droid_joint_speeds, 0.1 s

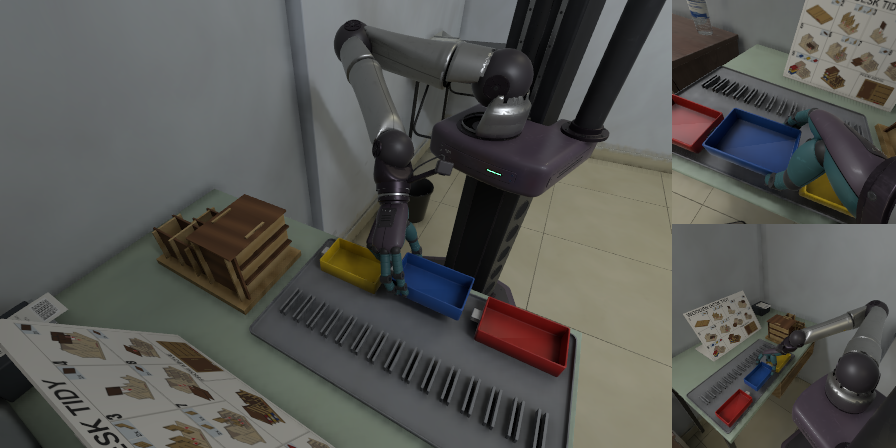R joints 68 83 71 131 63 -30 -116, 416 104 64, -14 39 -91, 94 34 0, 76, tips 15 3 125, 24 95 126, 6 95 125, -10 42 56, -22 42 51. Torso joints 682. Base. Camera 767 361 558, -44 -61 -66, -79 61 -5

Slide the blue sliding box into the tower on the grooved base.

[0.00, -0.08, 0.05, 0.01, 0.11, 0.01, -0.02, 0.36, 0.000, 0.000, 0.000, 0.000, 0.000, 0.000, 0.000, 0.000, 0.000, 0.000, 0.000, 0.000, 0.000, 0.000, 0.000, -0.003, 0.000, 0.000, 0.00]
